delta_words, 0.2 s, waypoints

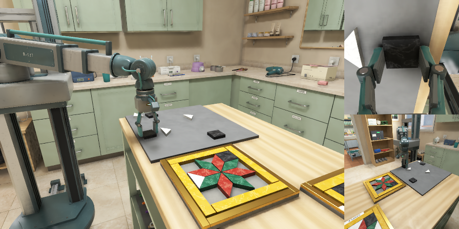R -98 311 703, 0 100 0, -89 0 -46, 48. Base. Camera 346, -1 33 94, 100 3 0

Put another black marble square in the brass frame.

R right 13 up 24 near 21 tipaway 0 close 7 B500500500
